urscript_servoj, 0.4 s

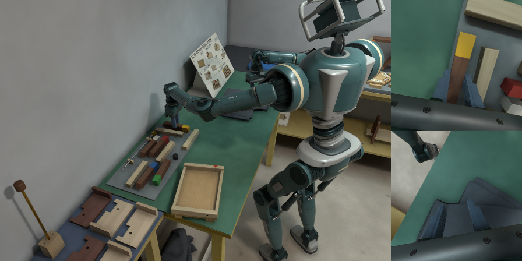R joints 67 10 -72 83 -104 103 -102, 428 8 141, -19 3 -98, 14 99 0, 40. L joints 55 44 -50 50 -117 86 -144, 540 452 45, -3 -2 -100, -61 80 0, 24. Torso joints 422. Base. Camera -663 980 989, 70 -38 -60, -50 -87 -3
servoj([1.1612, 0.1761, -1.2491, 1.4564, -1.8181, 1.7931, -1.7846]) # right
rq_move(161) # right
servoj([0.9534, 0.7623, -0.8654, 0.8694, -2.0335, 1.5001, -2.5184]) # left
rq_move(199) # left
set_torso([0.422])
set_base([0.000, 0.000, 0.0000])

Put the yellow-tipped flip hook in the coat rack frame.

servoj([1.1611, 0.1766, -1.2490, 1.4576, -1.8181, 1.7931, -1.7841]) # right
servoj([0.9646, 0.7798, -0.8635, 0.9033, -2.0268, 1.5283, -2.5032]) # left
rq_move(254) # left
set_base([0.000, 0.000, 0.0001])
